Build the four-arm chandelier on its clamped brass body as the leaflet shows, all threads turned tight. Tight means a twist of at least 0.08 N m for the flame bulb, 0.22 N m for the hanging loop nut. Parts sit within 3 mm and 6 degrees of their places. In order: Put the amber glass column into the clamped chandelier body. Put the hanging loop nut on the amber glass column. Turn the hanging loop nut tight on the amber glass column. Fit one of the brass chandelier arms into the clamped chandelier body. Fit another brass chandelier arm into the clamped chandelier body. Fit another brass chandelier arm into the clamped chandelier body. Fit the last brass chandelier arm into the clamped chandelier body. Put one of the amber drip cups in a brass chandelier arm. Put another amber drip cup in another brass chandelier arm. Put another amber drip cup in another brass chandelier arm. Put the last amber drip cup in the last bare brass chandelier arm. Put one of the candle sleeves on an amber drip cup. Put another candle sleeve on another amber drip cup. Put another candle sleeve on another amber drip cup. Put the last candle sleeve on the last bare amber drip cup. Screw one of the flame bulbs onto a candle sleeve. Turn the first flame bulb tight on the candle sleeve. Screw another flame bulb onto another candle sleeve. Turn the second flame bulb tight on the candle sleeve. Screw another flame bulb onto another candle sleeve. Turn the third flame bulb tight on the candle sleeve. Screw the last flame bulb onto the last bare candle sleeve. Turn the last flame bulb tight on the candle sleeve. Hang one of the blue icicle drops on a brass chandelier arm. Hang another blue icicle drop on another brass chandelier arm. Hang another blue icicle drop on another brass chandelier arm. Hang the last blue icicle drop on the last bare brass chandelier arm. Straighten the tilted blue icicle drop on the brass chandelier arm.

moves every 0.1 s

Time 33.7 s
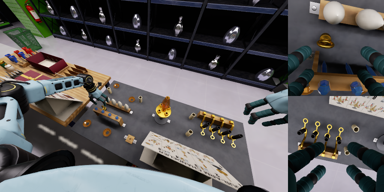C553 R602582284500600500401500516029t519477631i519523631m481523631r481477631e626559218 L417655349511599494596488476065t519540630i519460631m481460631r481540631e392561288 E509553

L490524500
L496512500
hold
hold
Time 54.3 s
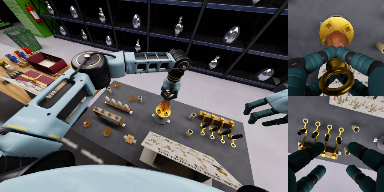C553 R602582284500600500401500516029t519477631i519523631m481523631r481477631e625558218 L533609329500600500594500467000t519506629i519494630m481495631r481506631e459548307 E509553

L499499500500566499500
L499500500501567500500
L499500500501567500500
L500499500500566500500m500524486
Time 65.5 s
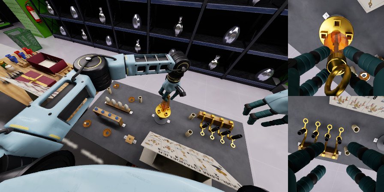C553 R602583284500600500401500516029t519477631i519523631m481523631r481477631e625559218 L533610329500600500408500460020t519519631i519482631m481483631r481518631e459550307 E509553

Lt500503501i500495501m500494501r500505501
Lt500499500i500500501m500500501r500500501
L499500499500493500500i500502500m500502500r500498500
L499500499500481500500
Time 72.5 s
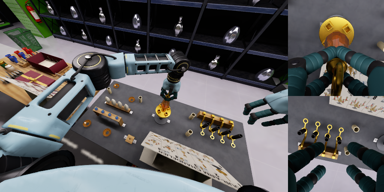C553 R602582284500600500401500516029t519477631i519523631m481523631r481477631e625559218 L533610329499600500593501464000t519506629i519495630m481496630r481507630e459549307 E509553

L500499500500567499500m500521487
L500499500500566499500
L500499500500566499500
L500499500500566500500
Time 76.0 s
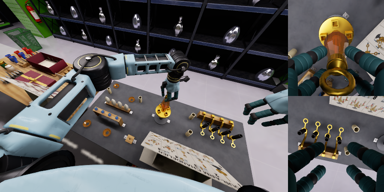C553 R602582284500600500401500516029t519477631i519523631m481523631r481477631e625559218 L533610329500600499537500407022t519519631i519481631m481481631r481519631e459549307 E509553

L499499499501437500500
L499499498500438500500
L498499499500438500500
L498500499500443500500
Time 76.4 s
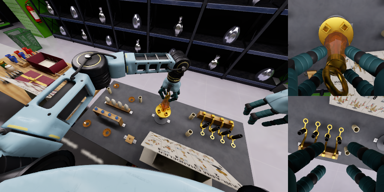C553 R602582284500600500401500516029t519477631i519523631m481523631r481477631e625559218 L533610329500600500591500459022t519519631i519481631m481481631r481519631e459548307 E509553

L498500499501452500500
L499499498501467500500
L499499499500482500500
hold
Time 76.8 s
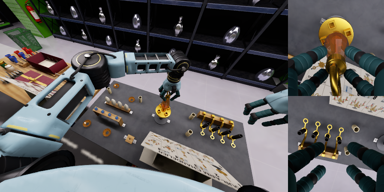C553 R602582284500600500401500516029t519477631i519523631m481523631r481477631e625559218 L533610329500600500600500505022t519519631i519481631m481481631r481519631e459547307 E509553

hold
hold
Lt500494500i500505500m500505500r500495500
hold
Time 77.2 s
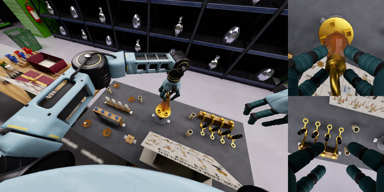C553 R602582284500600500401500516029t519477631i519523631m481523631r481477631e625559218 L533610329500600500600500506018t519516631i519482631m481483631r481517631e459547307 E509553

Lt500494500i500505500m500505500
Lt500494500i500505500m500505500r500495500
Lt500494500i500505500m500505500r500495500
Lt500494500i500505500m500505500r500495500
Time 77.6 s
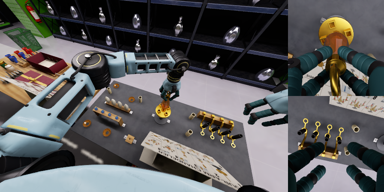C553 R602582284500600500401500516029t519477631i519523631m481523631r481477631e625559218 L533610329500600500600500506004t519509631i519488631m481488631r481512631e459547307 E509553

Lt500494500i500505500m500500499r500495500
Li500505500m500499500r500501500
Li500505500
Lt500496498i500504498m500505498r500495498
Lt500491495i500512494m500514494r500486494
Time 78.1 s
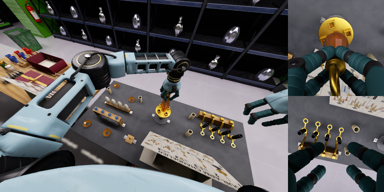C553 R602582284500600500401500516029t519477631i519523631m481523631r481477631e625559218 L533610329500600500600500506000t519506632i519492632m481488631r481512631e459547307 E509553

Lt500487493i500516491m500518491r500481491
L498499499500502500500r500483492
L498499500500513500500t500487493i500518490m500516492r500484492
L498499500500526500500t499486492i500520489m500517491r500482491
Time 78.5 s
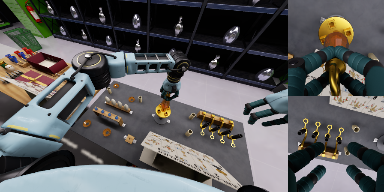C553 R602582284500600500401500516029t519477631i519523631m481523631r481477631e625559218 L533610329500600500600500502000t519504631i519493631m481493629r481506629e459548307 E509553

L498499500500542499500t499485492i500522487m500519490r500480489
L498499500500554499500
L498499500500561500500r500481489
L499499500501563500500
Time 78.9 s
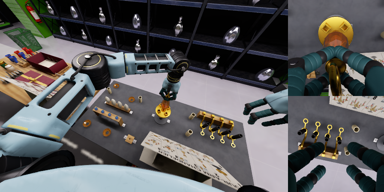C553 R602582284500600500401500516029t519477631i519523631m481523631r481477631e625559218 L533610329500600500584500445000t519504630i519493630m481494629r481505629e459548307 E509553

L499499500501563500500
L499499500500563499500
L499499501500563500500
L499499501500564500500
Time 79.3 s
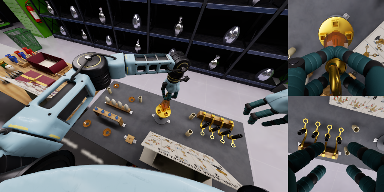C553 R602582284500600500401500516029t519477631i519523631m481523631r481477631e625559218 L533610329500600500521500402000t519504631i519493630m481494629r481506629e459549307 E509553

L499499500500564500500
L499499500500564500500
L499499500500563500500
L499499500500562500500
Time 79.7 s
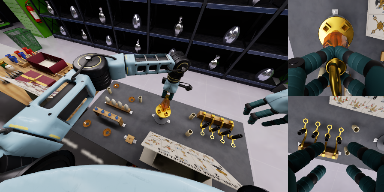C553 R602582284500600500401500516029t519477631i519523631m481523631r481477631e625559218 L533610329500600500446500416000t519504631i519493630m481494629r481506629e459549307 E509553

L500499500500553500500
L500499500500542500500
L500499500500525500500
L499499500500512500500
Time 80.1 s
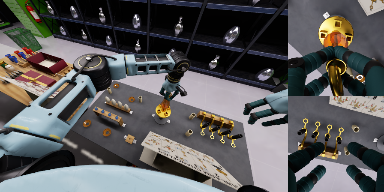C553 R602582284500600500401500516029t519477631i519523631m481523631r481477631e625559218 L533610329500600500410500456000t519503630i519493630m481495629r481506629e460550307 E509553

Lt499485492
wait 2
Lt499488493i500519489m500514492r500484491
Lt499500498i500506496m500502498r500497497
Lt499514500i500490500m500488501r500512501
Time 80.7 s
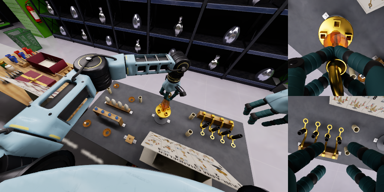C553 R602582284500600500401500516029t519477631i519523631m481523631r481477631e625559218 L533610329500600500409500459000t520504630i519493630m481494629r481506629e459550307 E509553

Lt499518501i500484501m500483502r500517502
L499498499t499519501i500483501m500482502r500517502
Lt499512501i500489501m500489502
Lt500504500i500496500m500496501r500504500
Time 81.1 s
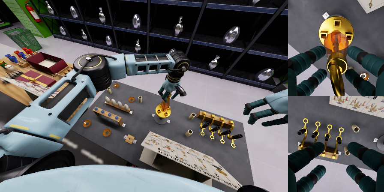C553 R602582284500600500401500516029t519477631i519523631m481523631r481477631e625559218 L533610329500600500409500459031t519524631i519477631m481478631r481523631e459550307 E509553

Lt500499500
L499499499500494500500
L498499499500482499500
L498498499500465499500
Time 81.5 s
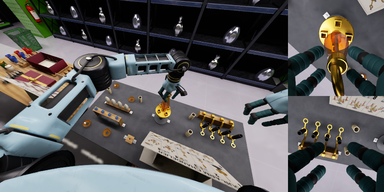C553 R602582284500600500401500516029t519477631i519523631m481523631r481477631e625559218 L533610329500600500412500452031t518523631i519476631m481477631r481523631e459549307 E509553

L498497499500449500500
L498496499500438500500
L499495499500434500500
L499495499501433500500
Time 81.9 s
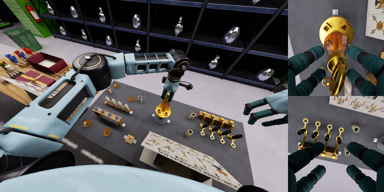C553 R602582284500600500401500516029t519477631i519523631m481523631r481477631e625559218 L533609329500600500464500407031t518523631i519476631m481477631r481523631e459549307 E509553

L498496499500433500500
L498496499500432500500
L498496499500432500500
L498496499500432500500
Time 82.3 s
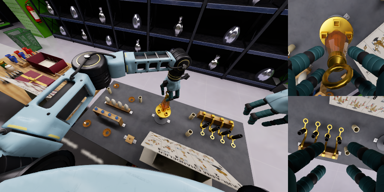C553 R602582284500600500401500516029t519477631i519523631m481523631r481477631e625559218 L533607329500600500546500411031t518523631i519476631m481477631r481523631e459548307 E509553

L498496498501433500500
L498496498501433500500
L499495499501433500500
L499496499500432500500e503494499
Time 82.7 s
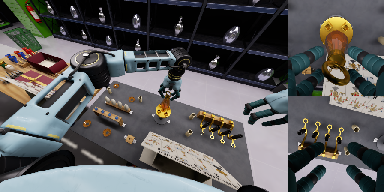C553 R602582284500600500401500516029t519477631i519523631m481523631r481477631e625559218 L533606329500600500597500474031t518523631i519476631m481477631r481523631e459547307 E509553

L499496499500432500500e501493498
L498496499500432500500
L499496499500433500500
L499495499500433500500
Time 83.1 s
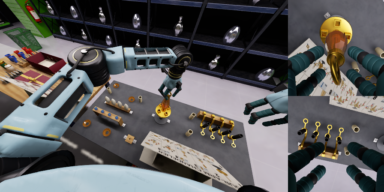C553 R602582283500600500401500516029t519477631i519523631m481523631r481477631e625558218 L533604329500600500583500555031t518523631i519476631m481477631r481523631e459544307 E509553

L499496498500433500500
L499496498500432500500
L499496498500432500500
L499496499500439500500
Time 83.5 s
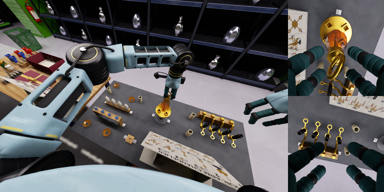C553 R602582284500600500401500516029t519477631i519523631m481523631r481477631e625558218 L533603329500600500514500599031t518523631i519476631m481477631r481523631e459542307 E509553

L498496499500450500500
L498497499500466500500
L498498499500482500500
hold
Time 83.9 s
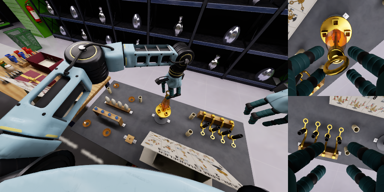C553 R602582284500600500401500516029t519477631i519523631m481523631r481477631e625558218 L533602329500600500466500594031t518523631i519476631m481477631r481523631e459541306 E509553

hold
L499500499
hold
Lt500495500i500505500m500506500r500495500
hold
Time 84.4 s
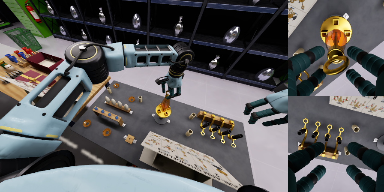C553 R602582284500600500401500516029t519477631i519523631m481523631r481477631e625558218 L533602329500600500465500594026t518521631i519478631m481479631r481521631e460541306 E509553

Lt500495500i500505500m500506500
Lt500495500i500505500m500506500r500495500
Lt500495500i500505500m500506500r500496500
Lt500495500i500505500m500506500r500496500
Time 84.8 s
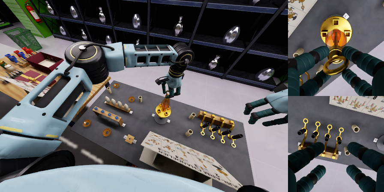C553 R602582284500600500401500516029t519477631i519523631m481523631r481477631e625558218 L533602329500600500465500594014t518515631i519484631m481486631r481516631e460541306 E509553

Lt500495500i500505500m500506500r500496500
Lt500495500i500505500m500506500r500496500
Lt500495500i500505500m500506500r500496500
Lt500495500i500505500m500505500r500496500
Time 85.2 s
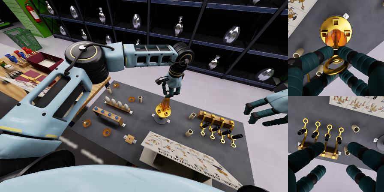C553 R602582284500600500401500516029t519477631i519523631m481523631r481477631e625558218 L533602329500600500465500594003t518509631i519490631m481493631r481512631e460541306 E509553

Lt500495500i500505500r500496500
Li500505500r500496500
L498499499500507500500r500495500
L498499499500519500500r500495500
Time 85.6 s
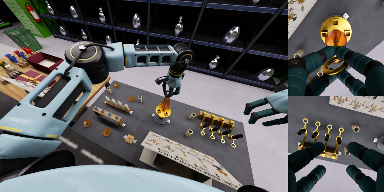C553 R602582284500600500401500516029t519477631i519523631m481523631r481477631e625558218 L533602329500600500470500595000t518506632i519493632m481494632r481508631e460541306 E509553

L498499499500533500500t500497499i500504498m500504498r500498499
L499500499500544500500t500495498i500507497m500507497r500495498
L499500499500550499500t500493497i500511495m500511495r500492496
L499500499500553499500t500485492i500522488m500521488r500480489
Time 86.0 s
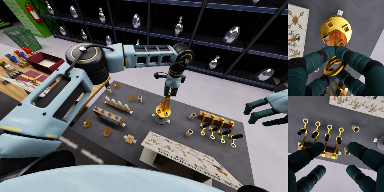C553 R602582284500600500401500516029t519477631i519523631m481523631r481477631e625558218 L533602329500600500523500597000t519505631i519493632m481496631r481508631e459542307 E509553

L499499499500553500500t500480488i500531480m500529480r500471481
L498500499501554500500t499485492i500523487m500521487r500478488
L498500499501547500500i500524486m500521487
L498500499500537500500t499485491i500527484m500523485r500476485
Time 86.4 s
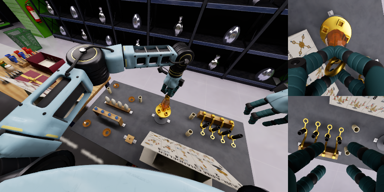C553 R602582284500600500401500516029t519477631i519523631m481523631r481477631e625558218 L533602329500600500575500566000t520503630i519493632m481498630r481508631e459543307 E509553

L498500499500523500500t499483490i500529481m500526483r500473483
L498500499500512500500t499481488i500532478m500527480r500470480
hold
L498500500t498482489m500526481
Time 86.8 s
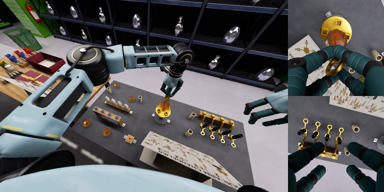C553 R602582284500600500401500516029t519477631i519523631m481523631r481477631e625558218 L533602329499600500584500555000t521502630i519493632m481499630r481509631e459543307 E509553

hold
hold
R506512503501501499500e499503495 L498499500500496499500
R514526507502503499500e497511493 L498498500500490499500
R522541510503505499500e496517488 L498496500500482500500
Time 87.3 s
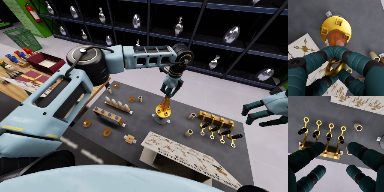C553 R605588285500600501402500518029t519477631i519523631m481523631r481477631e625560217 L533603329500600500579500561000t519502630i519493632m481499630r481508631e459543307 E509553

R527548512504507499500e495521487 L498493500500476500500
R530553513506508498500e494522487 L498488499500471500500
R531554514506509497500 L497483498500470500500
R531555514507509497500 L489473497500479500500
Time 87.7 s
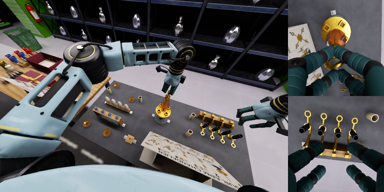C553 R616607291502600507404500528029t519477631i519523631m481523631r481477631e623567212 L532598329500600500554500584000t519503630i519493632m481499630r481508631e459541307 E509553

R531555513507509497500 L479465496500491500500
R531554513507509497500 L462464494500501500500
R529552513506508497500 L449469492499506500500
R524543511504506497500 L439477491499507500500
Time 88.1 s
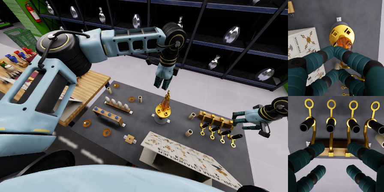C553 R627626296505599513407499537029t519477631i519523631m481523631r481477631e622571212 L519586327501600501553499585000t519503630i519493632m481499630r481508631e446535308 E509553

R517532508503503498500 L435483490499508500500t500487493i500524486m500519487r500477487
R510518504 L433488489499509501500t500494496i500514492m500510493r500487493
R504507501502501499500 L433491489499509501500t500500499i500505497m500501498r500497498
L433493489499510501500i500504497m500501498
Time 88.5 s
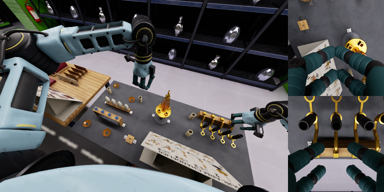C553 R631633298506599515408500539029t519477631i519523631m481523631r481477631e622571213 L496582324501600501561498579000t519505630i519493631m481496630r481508631e424534305 E509553

L433496489499510501500t500499500i500504498e442502478
L433498489499510502500t500499499i500504498r500497499
L433500489499510501500m500503499
L433501489499510501500
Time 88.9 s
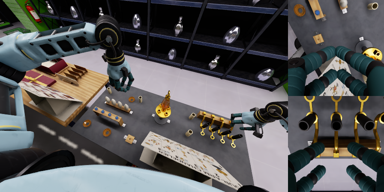C553 R632633298507599515408500539029t519477631i519523631m481523631r481477631e622572213 L473581321501600501570498571000t519506630i519493631m481495630r481509631e403536297 E509553

L432503489499510501500
L433503489499510501500
L433504489499509501500
L433503489499509501500
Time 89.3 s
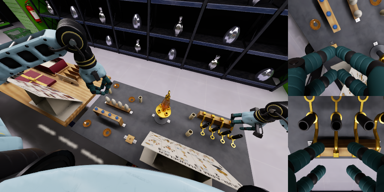C553 R632633298507599515408500539029t519477631i519523631m481523631r481477631e622572213 L449582318501600501578499563000t519506630i519493631m481495630r481509631e386541281 E509553

L433503489499508502500
L434502489500508502500
L437501489500507501500
L448500491500505501500
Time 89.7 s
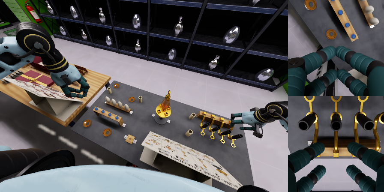C553 R632633298507599515408500539029t519477631i519523631m481523631r481477631e622572213 L426583314501600501583499556000t519506630i519493631m481495630r481509631e376547262 E509553

L460499493499503501500
L477499496
hold
hold
